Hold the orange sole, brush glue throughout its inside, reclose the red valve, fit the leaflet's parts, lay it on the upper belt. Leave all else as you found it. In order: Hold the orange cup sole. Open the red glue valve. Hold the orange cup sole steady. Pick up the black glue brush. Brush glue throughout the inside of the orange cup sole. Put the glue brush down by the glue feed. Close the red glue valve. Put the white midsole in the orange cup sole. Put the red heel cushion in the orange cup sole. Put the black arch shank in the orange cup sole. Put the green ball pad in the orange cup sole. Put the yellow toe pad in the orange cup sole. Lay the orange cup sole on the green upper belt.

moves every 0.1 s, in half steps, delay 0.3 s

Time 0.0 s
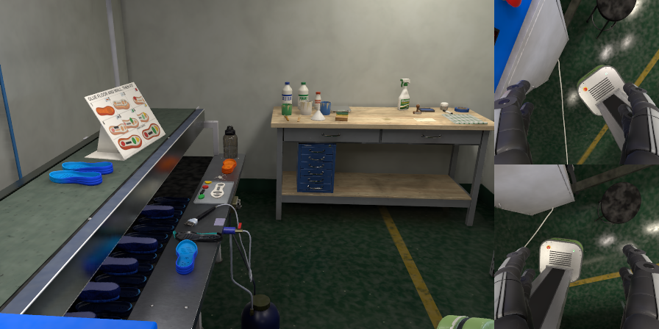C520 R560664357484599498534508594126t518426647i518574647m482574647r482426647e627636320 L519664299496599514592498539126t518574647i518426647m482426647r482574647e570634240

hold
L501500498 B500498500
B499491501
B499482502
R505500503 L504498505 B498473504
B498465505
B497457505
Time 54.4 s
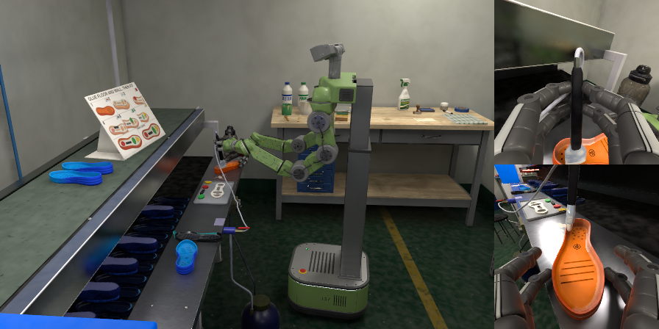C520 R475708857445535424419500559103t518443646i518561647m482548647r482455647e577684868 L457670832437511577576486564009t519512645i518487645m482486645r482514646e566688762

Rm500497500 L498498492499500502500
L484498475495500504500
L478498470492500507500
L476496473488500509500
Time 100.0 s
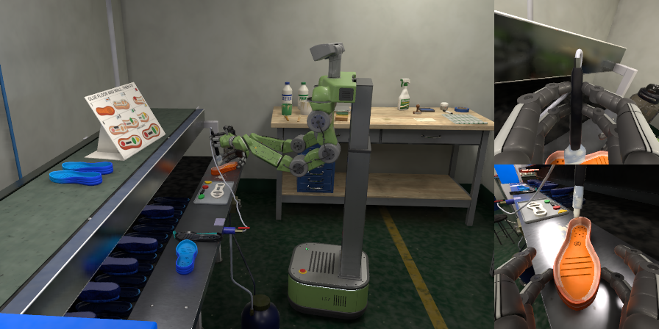C520 R472708853445535424419500559111t518435646i518562647m482542646r482459647e577683867 L451663829430510571569480570009t518512645i518487645m482486646r482513646e565681762

L548522546513508489500
L533530532508506493500
L525528516
L523520512
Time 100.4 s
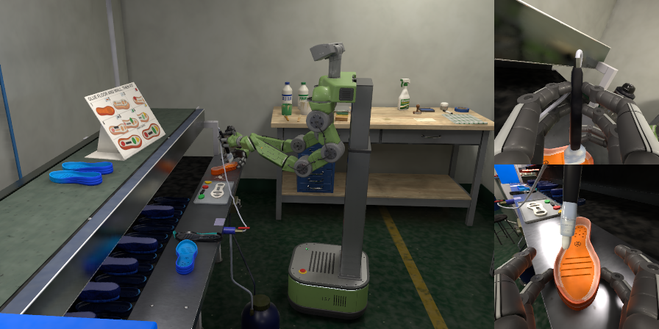C520 R472708853445535424419500559111t518435646i518562647m482542646r482459647e577683867 L463666842435508575569466564009t518512645i518487645m482486646r482513646e571682762

L516508518
L507500529500498500500
L497502535502496501500
L489500533504494502500
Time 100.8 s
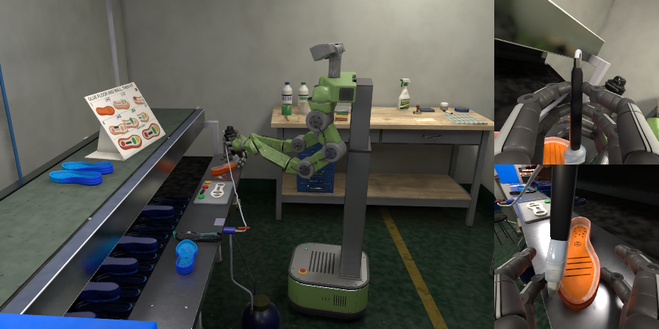C520 R472708853445535424419500559111t518435646i518562647m482541646r482459647e576683867 L469671847437508577570461561009t518512645i518487645m482486646r482513646e574684762

L478500524
L471498516502496501500
L469496506502496501500
L477496504
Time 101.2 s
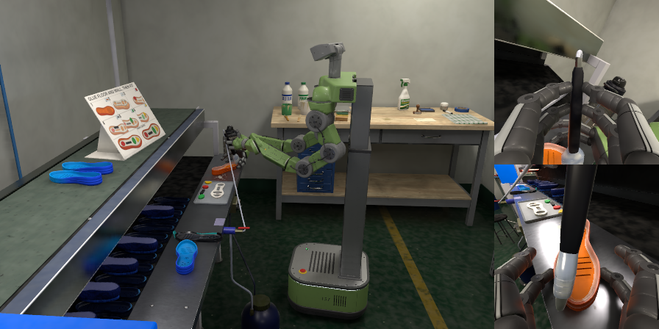C520 R472708853445535424419500559111t518435646i518562647m482541646r482459647e576683867 L468672852435506575568462562009t518513645i518487645m482486646r482513645e573683764

L500494509
L523494512499504502500
L535494507500506500500
L535496499499508497500
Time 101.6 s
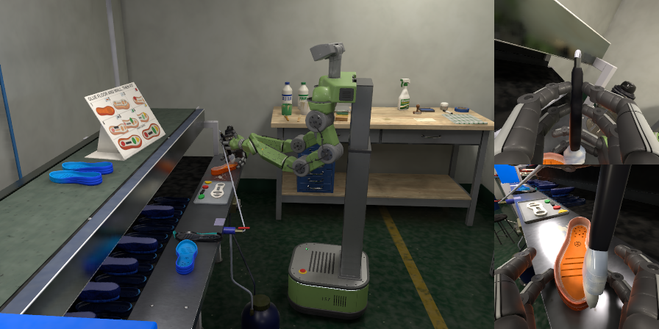C520 R472708852445535424419500559111t518435646i518562647m482541646r482460647e576683867 L463672852432506574566461564009t518512645i518487645m482486646r482513645e569682766

L526496487
L512498477498506499500
L504500475
L501500482
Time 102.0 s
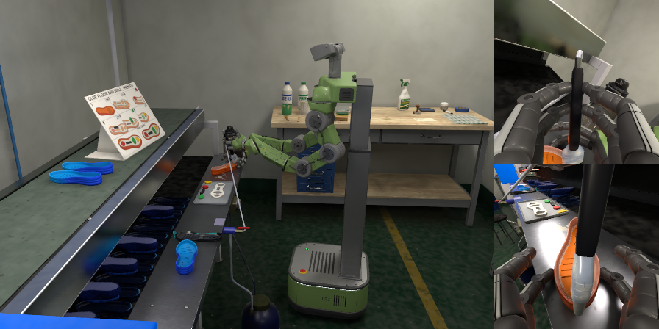C520 R472708852445535424419500559111t518435646i518562647m482541646r482460647e577683867 L468672852434506575568461562009t518513645i518487645m482486646r482513645e573683764

L503498504
L501498523500498500500
L494498533502496501500
L484498530502496501500
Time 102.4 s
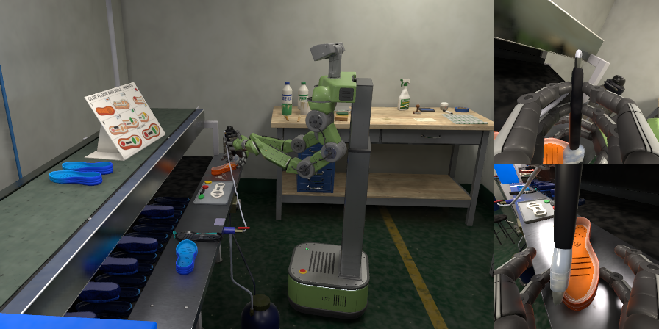C520 R472708853445535424419500559111t518435646i518562647m482540646r482459647e577683867 L469672848436507577569462561009t518513645i518487645m482486646r482513646e575684762

L474498518504496502500
L469496511504496502500
L476496507
hold
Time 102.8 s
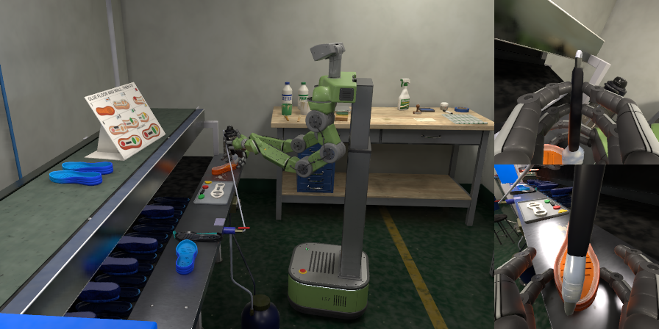C520 R472708853445535424419500559111t518435646i518562647m482540646r482460647e576683867 L468672853434507575568462563009t518513645i518487645m482485646r482513645e572683764

L511492508
L528492511499504502500
L535494503498506499500
L531498494497508496500
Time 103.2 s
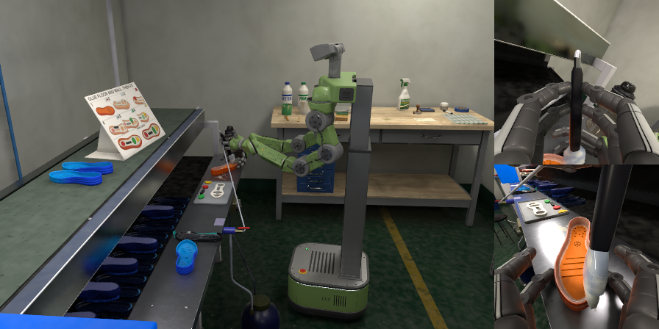C520 R472708852445535424419500559111t518435646i518562647m482541646r482460647e576683867 L463672853433505574567461564009t518512645i518487645m482486646r482513645e569683766

L521498482
L510498473499506497500
L497496469
L485490469500504500500
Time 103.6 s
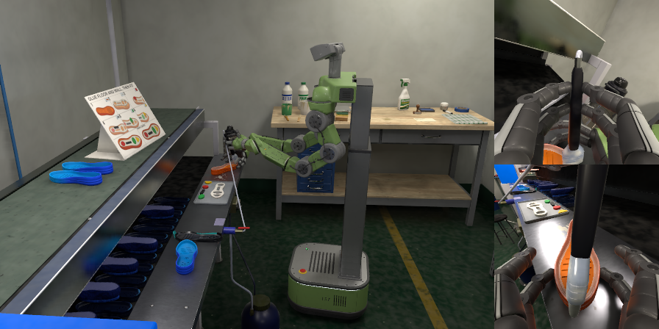C520 R472708853445535424419500559111t518435646i518562647m482540646r482460647e577683867 L469672852435507575568462562009t518512645i518487645m482485646r482513645e573683764

L484474480
L489462492
L496470498
hold
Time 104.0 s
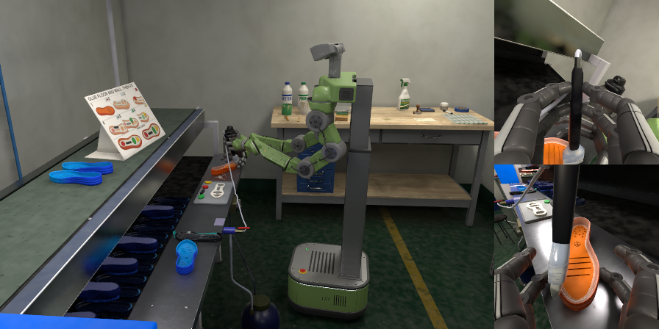C520 R472708853445535424419500559111t518435646i518562647m482540646r482459647e577683867 L468671846437507577570461560009t518512645i518487645m482485646r482513645e574683762

hold
hold
hold
L484514516507498495500
